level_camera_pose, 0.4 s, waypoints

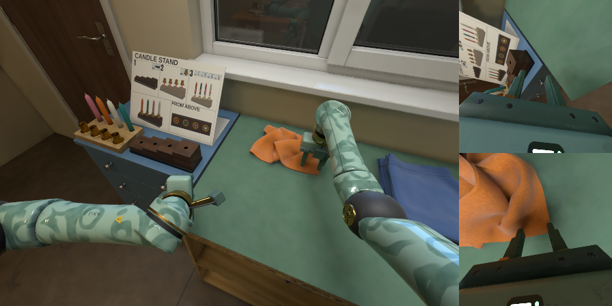R 288 531 458, 2 100 1, 94 -1 -33, 46. L -106 446 304, 0 63 78, 1 78 -63, 40. Base. Head 0 46. Camera 1321, 0 72 70, 100 0 0
R572633364502600501594499467046 L473612326500563578501578437040 B500500500 E500500

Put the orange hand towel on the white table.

R572636365501600500596499471046
